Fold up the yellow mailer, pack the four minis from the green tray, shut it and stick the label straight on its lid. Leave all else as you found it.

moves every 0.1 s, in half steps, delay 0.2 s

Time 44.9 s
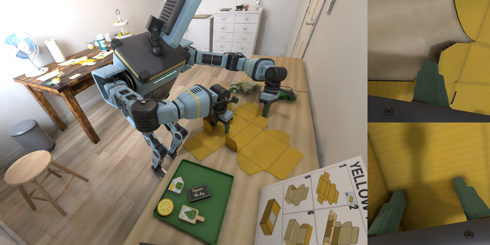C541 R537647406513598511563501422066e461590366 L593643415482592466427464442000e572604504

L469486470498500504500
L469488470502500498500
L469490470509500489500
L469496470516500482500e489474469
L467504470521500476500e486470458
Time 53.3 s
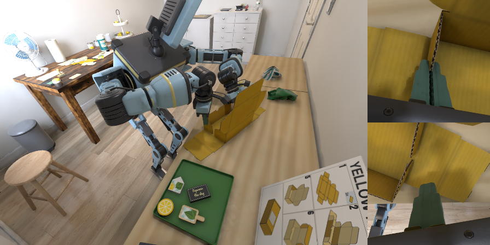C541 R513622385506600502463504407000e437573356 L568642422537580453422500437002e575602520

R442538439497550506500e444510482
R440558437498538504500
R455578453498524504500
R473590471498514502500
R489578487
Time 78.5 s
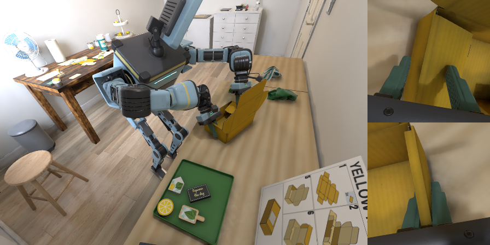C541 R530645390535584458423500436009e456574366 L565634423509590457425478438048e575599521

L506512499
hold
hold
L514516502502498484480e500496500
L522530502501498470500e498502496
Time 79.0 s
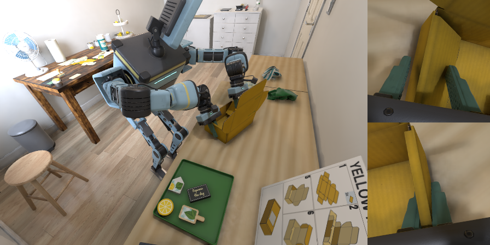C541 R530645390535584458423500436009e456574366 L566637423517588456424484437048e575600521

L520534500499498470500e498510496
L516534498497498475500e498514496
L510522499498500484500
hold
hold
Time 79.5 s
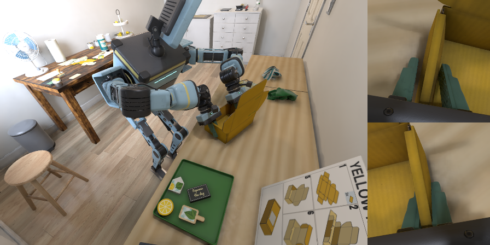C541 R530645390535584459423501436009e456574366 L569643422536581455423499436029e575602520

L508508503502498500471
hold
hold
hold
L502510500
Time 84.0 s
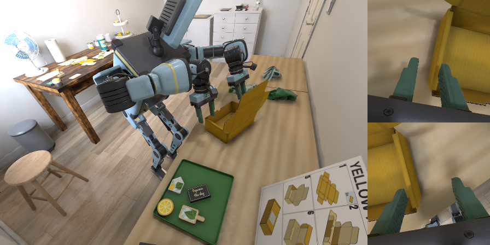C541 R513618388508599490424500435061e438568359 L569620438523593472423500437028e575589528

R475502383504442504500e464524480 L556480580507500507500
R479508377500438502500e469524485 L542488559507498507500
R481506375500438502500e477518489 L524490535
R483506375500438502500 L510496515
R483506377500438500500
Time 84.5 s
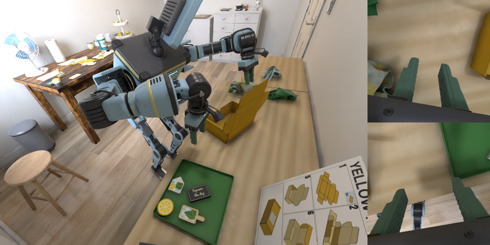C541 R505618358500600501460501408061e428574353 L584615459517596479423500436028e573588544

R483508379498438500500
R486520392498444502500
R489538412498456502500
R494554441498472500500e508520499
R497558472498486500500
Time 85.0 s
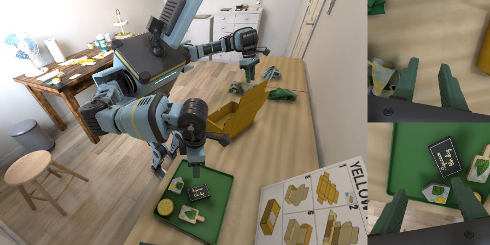C541 R501621327500600501513501401061e431580353 L584615460517596480423500436028e573588544

R501544494
R502522500
hold
hold
hold
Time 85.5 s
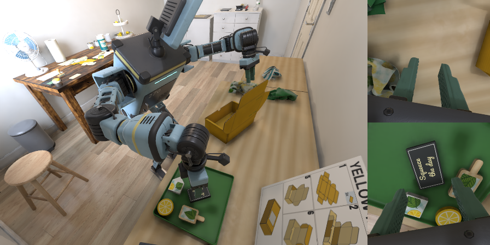C541 R501632321500600500522500403061e431583352 L584615460517596480423500436028e573588544

hold
R500500502 L500500502
R498500502 L498498502
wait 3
R510524503500496500500
R517546506500492500500
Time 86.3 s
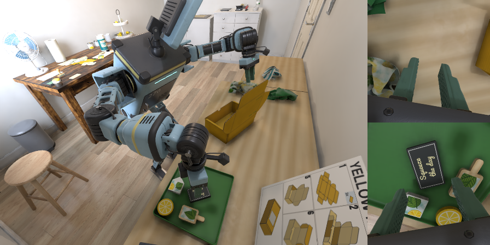C541 R500632321500600500522500403061e430583352 L584614460517596480423500436028e573588544

R515554506
R510548505500496500500
R506544503
R502536500500498500500
R500522500
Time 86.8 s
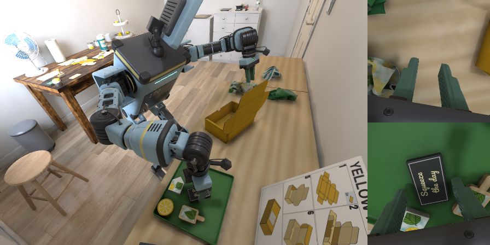C541 R503643323500600500527500404061e433589352 L584615460517596480423500436028e573588544

hold
hold
hold
R500500500500500500460
R500500500500500500460
R500500500500500500460
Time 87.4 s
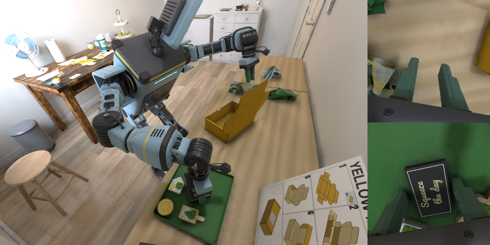C541 R504647323500600500527500404061e433590352 L584615460517596480423500436028e573588544

R500500500500500500460
R500500500500500500490
R500500500500500500490
R500500500500500500490
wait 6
Re498514500
hold
R500474500
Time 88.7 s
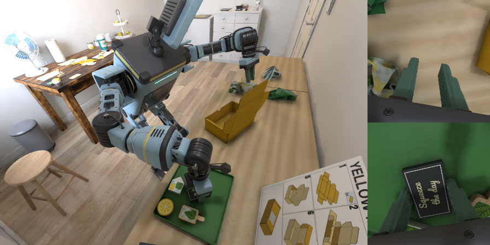C541 R504647323500600500527500404047e433592352 L584615460517596480423500436028e573588544

R500440500
R501404510
R502386522500502500500
R507400551500520500500e495450506 Le502500500
R507436579500544500500
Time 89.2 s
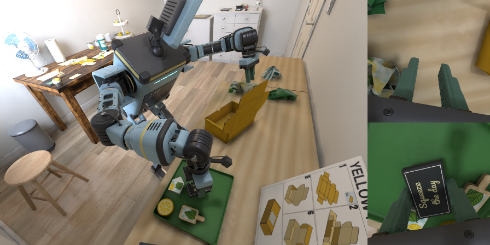C541 R504632324500600500527500404047e433585352 L584615460517596480423500436028e573588544

R509468606500558500500
R511482624500564498500
R512490632500564498500e502488502
R514492634502564498500e511480507
R516494634502564498500e523482511
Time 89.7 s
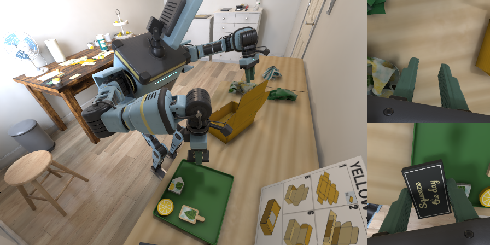C541 R505619350500600499483499402047e430579353 L584614460517596480423500436028e573588544

R520496633502564500500e534480516
R537498625502554500500e561480527
R558500615502540500500e576482537
R584504600500526498500e597488551
R601506585500514498500e608496564
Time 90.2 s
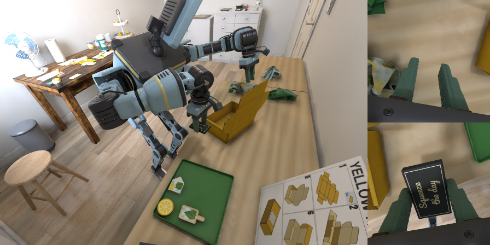C541 R511617384499600500434499424047e443573359 L584615460517596480423500436028e573587544

R608508578500508498500e607502574
R610508576500508498500e603504586
R612510577500508498500e600506599
R611514574500506498500e595512611
R590532560498504498500e574524597
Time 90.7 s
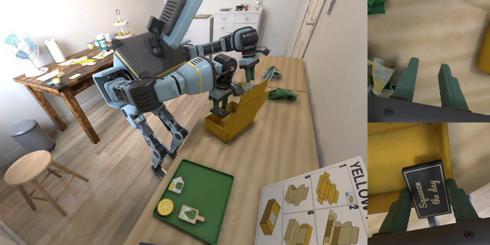C541 R539619406499600500425500434047e471573380 L584614460517596480423500436028e573587544

R566556539498504498500e551538570
R538576516
R516586500
R505578494
R502560496
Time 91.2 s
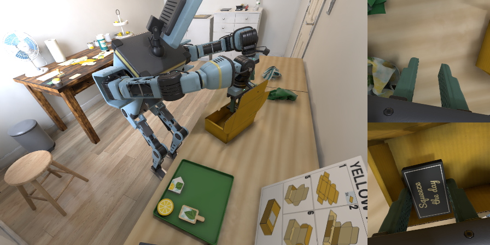C541 R557632418500600500423500437047e483583396 L584615460517596480423500436028e573587544

R500546496
R500542498
R500526498
R500510500
hold
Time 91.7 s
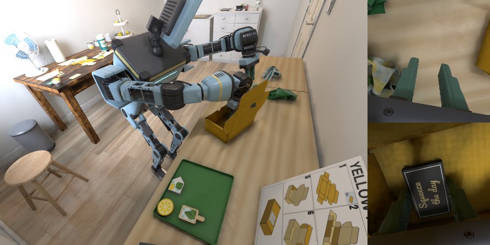C541 R557646417500600500423500437047e484590395 L584615460517596480423500436028e573587544

hold
R500500500500500500514
R500500500500500500509
hold
hold
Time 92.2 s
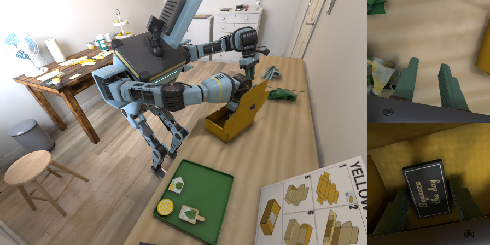C541 R557647417500600500423500437056e484590395 L584615460517596480423500436028e573587544

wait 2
R500472500500500500506
R500438502
R497406506e497446508
R488396503
R458408481
R425434454
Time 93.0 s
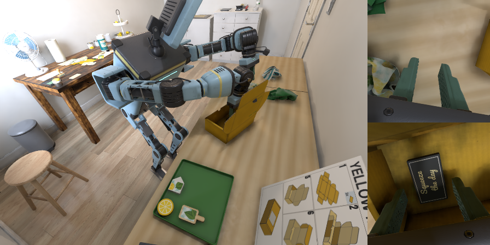C541 R557632418500600500423500436062e483580395 L584615460517596480423500436028e573587544

R403462433e417474394
R393482426e407484395
R388492423502500502500e400494403
R388492421e397498414
R392492418e395504426
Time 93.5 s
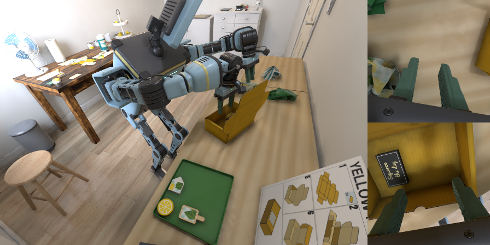C541 R534619403501600499423500436062e461574370 L584615460517596480423500436028e573588544

R397494412e390508436
R413498398502490502500e401514449
R432500384502480502500e414514462
R451506374500476504500e436516475
R466506370500474502500e452516483
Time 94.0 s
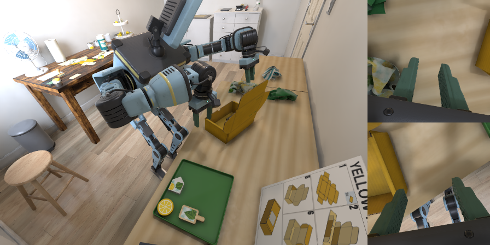C541 R509617379501600500426501433062e434576354 L584614460517596479423500436028e573587544

R472506368500472502500e461516488
R470506368500472502500e475514491
R472506368500472502500e482510496
R472506368500472500500e496504498
R472504368498472500500
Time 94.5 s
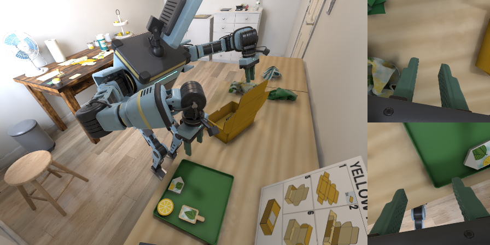C541 R500618344500600501445501416062e425580351 L584614460517596480423500436028e573588544

R472508372498474500500
R475528383498476502500
R481546399498478502500
R490558441498486500500
R498558480
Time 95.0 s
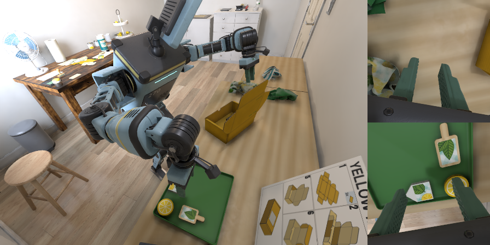C541 R493622311500600501467501406062e431583352 L584615460517596480423500436028e573587544

R500536496
R502512500
hold
hold
R510524497500504500500
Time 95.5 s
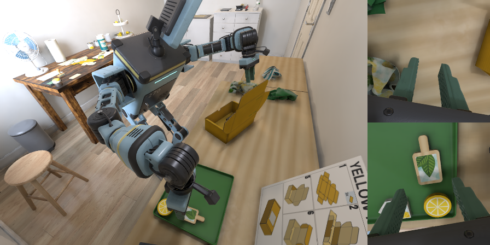C541 R492631306500600500470500404062e431587352 L584615460517596480423500436028e573587544

R519548492500508500500
R519556494500508502500
R513548495
R506542497e508512503
R502536498
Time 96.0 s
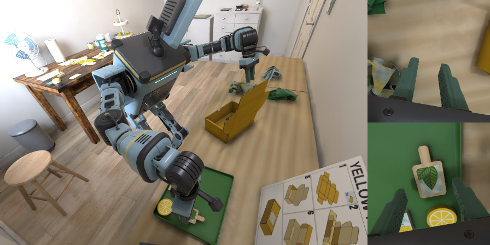C541 R496641305500600500466500406062e437592353 L584615460517596480423500436028e573587544

R500520500
hold
hold
hold
R500500500500502500460
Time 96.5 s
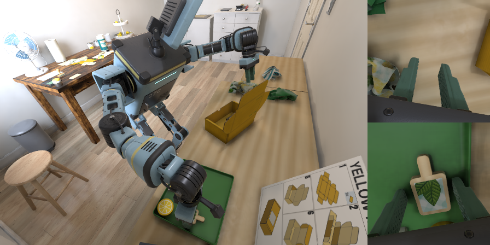C541 R496647304500600500466500406062e437593353 L584614460517596480423500436028e573588544

R500500500500502500460
R500500500500500500460
R500500500500500500460
R500500500500500500490
R500500500500500500490
R500500500500500500490
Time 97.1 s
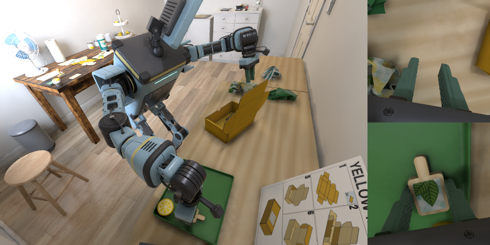C541 R496647304500600500465500406043e437593353 L584615460517596480423500436028e573588544

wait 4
R500468500
R502432502
R503400508
R504392523500502500500
R509410551500508500500
R513442582500514500500e458468493
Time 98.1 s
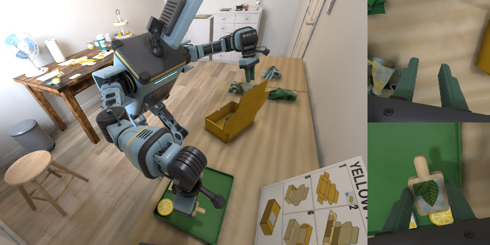C541 R497628306500600500465500406043e437585354 L584615460517596480423500436028e573588544

R517468604500520500500
R519484619502522498500
R522496627502522498500
R522498629502522500500e492498499
R520496631502522500500e506490503
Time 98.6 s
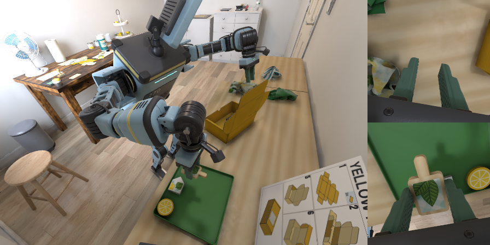C541 R501619334501600499449499414043e427581352 L584615460517596480423500436028e573587544

R520496629502522500500e515488506
R522496629502522500500e523488509
R524496631502522498500e533488512
R535498626502522498500e552484520
R549500620502520500500
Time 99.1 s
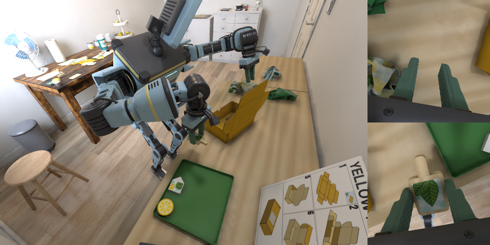C541 R506618369500600499433500426043e432577353 L584615460517596480423500436028e573587544

R571504608500514500500
R591508590500510500500
R602512576
R605518568500506498500e599500571
R585538552
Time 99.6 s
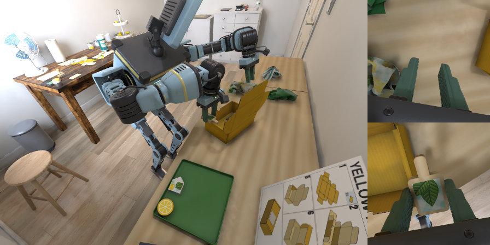C541 R525619395499600500424499435043e456576366 L584615460517596480423500436028e573587544

R559560531
R531578509
R514584498
R505572494 L500500500
R500556496e500520496
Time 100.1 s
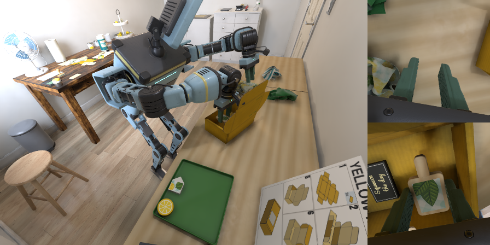C541 R539635403500600500423500436043e468583374 L584615460517596480423500436028e573588544

R500544498e500516498
R500540498e500518498
R500528500
hold
hold
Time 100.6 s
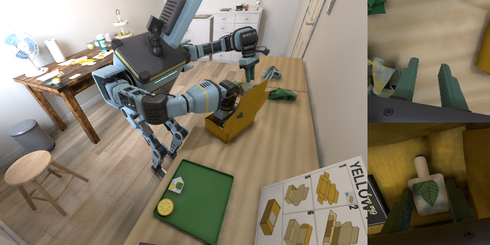C541 R540647403500600500423500436043e469589374 L584615460517596480423500436028e573587544

R498500500500500500515
R500500500500500500509
hold
R500500500
hold
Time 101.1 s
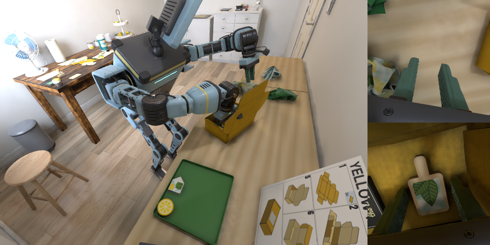C541 R540647403500600500423500436058e469589374 L584615460517596480423500436028e573587544

hold
hold
hold
hold
R500472500500500500506
R500442502
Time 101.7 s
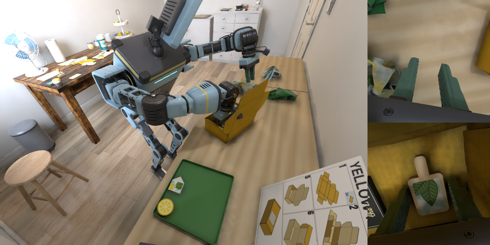C541 R539647403500600500423500436052e468589373 L584614460517596480423500436028e573587544

R498412504
R490400503
R461404488e468446482
R431424466e438456457
R407452446e418474441
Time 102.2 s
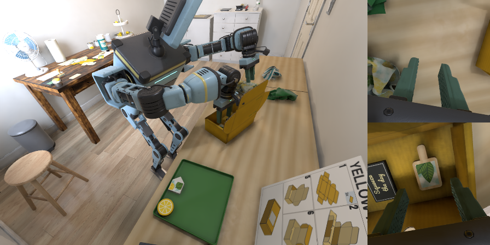C541 R536625402500600500423500436058e465578372 L584615460517596480423500436028e573587544

R397474432e402490435
R396490422502498502500e396504438
R403492415502492502500e395512446
R416496402502474502500e400514457
R427500391500458502500
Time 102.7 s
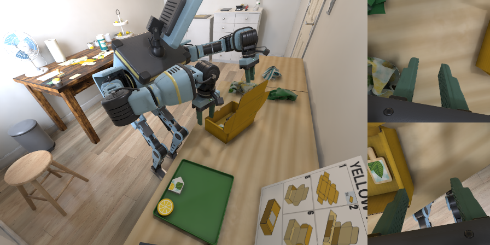C541 R510617384501600500425501434058e439576356 L584615460517596479423500436028e573588544

R436504384500450502500
R442506383500448502500
R444506383500448502500
R444504383500450502500e449508492
R444504383500450502500e454508495
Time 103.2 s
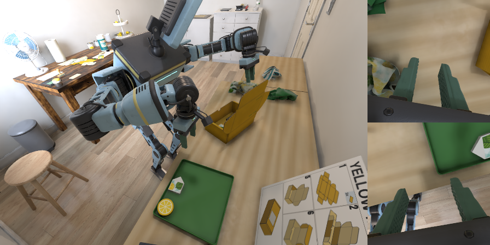C541 R494618354500600500460500408058e419581350 L584615460517596480423500436028e573587544

R444504383500448502500e460508498
R444506383500448502500e470508499
R446508385500450500500e482508498
R453528400500456500500e488510499
R462548421498466500500
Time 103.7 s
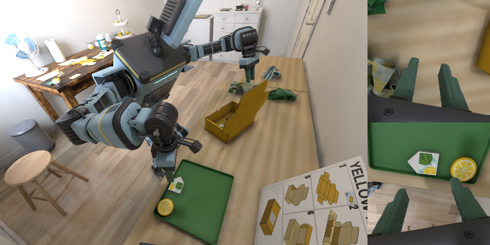C541 R479619322500600501506501400058e410583349 L584614460517596479423500436028e573587544

R479558455498480502500
R494556483
R502534498
R502512502
hold
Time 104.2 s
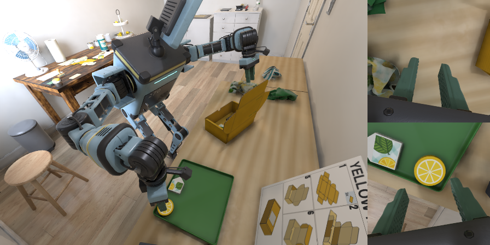C541 R474632311499600500522500402058e408588348 L584615460517596480423500436028e573587544

hold
R510524501500500500510
R518546504
R517554506
R512548503
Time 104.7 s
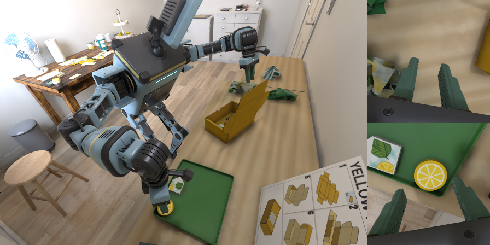C541 R476637312499600500522500402068e409590348 L584614460517596480423500436028e573587544

R504542500
R500536500
R500522500
hold
hold
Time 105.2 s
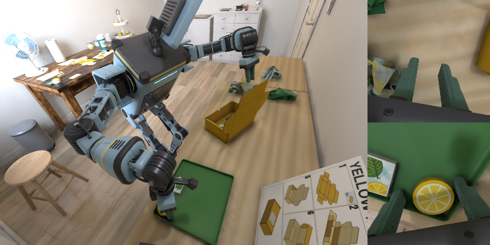C541 R478647312500600500522500402068e410595348 L584615460517596480423500436028e573587544

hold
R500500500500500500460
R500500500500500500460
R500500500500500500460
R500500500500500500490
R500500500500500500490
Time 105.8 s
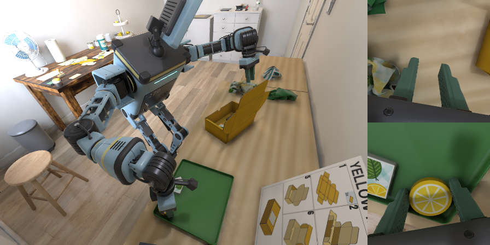C541 R478647312500600500522500402054e410595348 L584615460517596480423500436028e573587544

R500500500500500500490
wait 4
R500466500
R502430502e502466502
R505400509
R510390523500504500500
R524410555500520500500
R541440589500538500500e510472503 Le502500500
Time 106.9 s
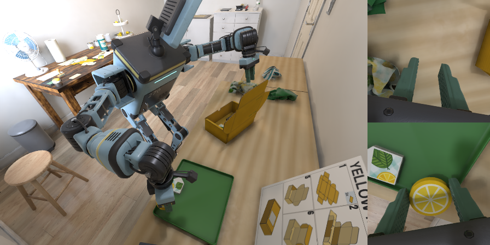C541 R478631313500600500522500402054e411587349 L584614460517596480423500436028e573587544

R550470612500548500500e514480504
R551484618500548500500
R553492620500548498490
R553496622500548498490
R553496622502548498490e547482509
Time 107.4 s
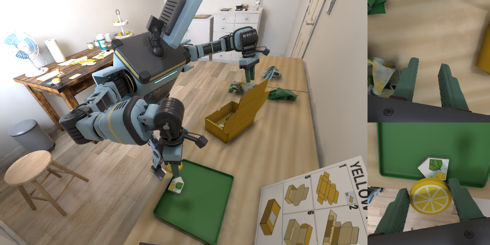C541 R489619339500600499485499401054e416582349 L584614460517596480423500436028e573587544

R555496623502548498500
R555496621502548500500
R557494619500546500500
R568498612500540498500e587480532
R581500603500532498500e592480540
